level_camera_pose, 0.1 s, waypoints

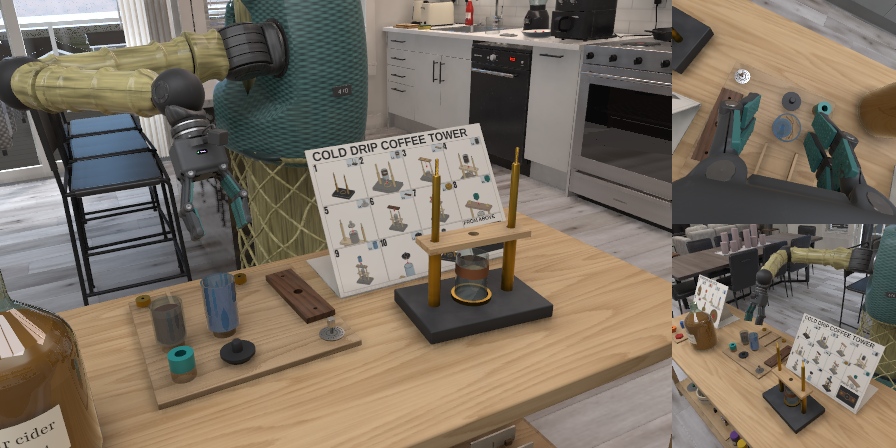R -210 358 881, 28 86 -43, -85 1 -52, 69. Camera 571, -2 38 92, 100 5 0
R448589470528586457415501448069

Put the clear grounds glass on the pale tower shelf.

R422602468521582446407500464066
